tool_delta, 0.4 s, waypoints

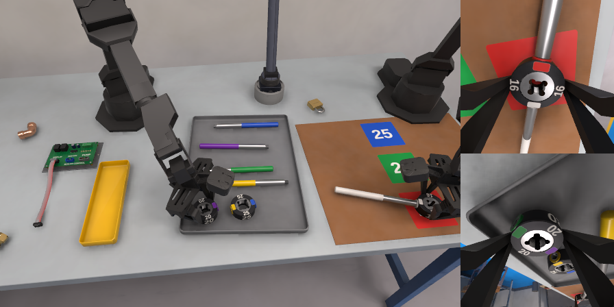R -72 623 374, 29 95 -11, 38 -1 92, 59. L 464 632 386, -4 100 -1, -13 -2 -99, 62. Camera 647, -2 75 67, 100 2 0

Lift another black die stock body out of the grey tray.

R470487468501500500490 L500502498500500500504
